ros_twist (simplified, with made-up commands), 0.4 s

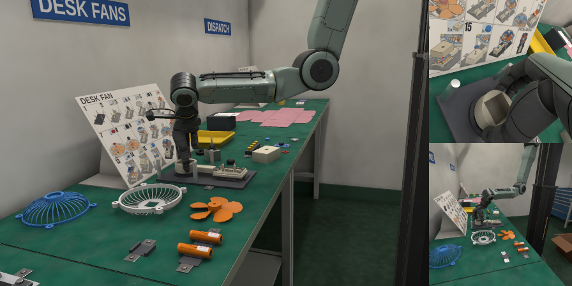R 556 96 845, -5 -2 -100, 50 -87 -1, 60, tips 20 16 149, 31 95 150, 8 95 150, -14 51 67. Base. Camera 88 969 1156, 38 -89 -25, -93 -37 -6

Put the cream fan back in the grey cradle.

twist: {linear: {x: -0.001, y: 0.002, z: -0.019}, angular: {x: 0.00, y: 0.00, z: 0.00}}
gripper: {position: 0.045}
thumb: {thumb_x: 0.000, thumb_y: 0.000, thumb_z: 0.000}
index: {index_x: 0.000, index_y: 0.000, index_z: 0.000}
middle: {middle_x: 0.000, middle_y: 0.000, middle_z: 0.000}
ring: {ring_x: 0.000, ring_y: 0.000, ring_z: 0.000}
cmd_vel: {linear: {x: 0.000, y: 0.000}, angular: {z: 0.000}}
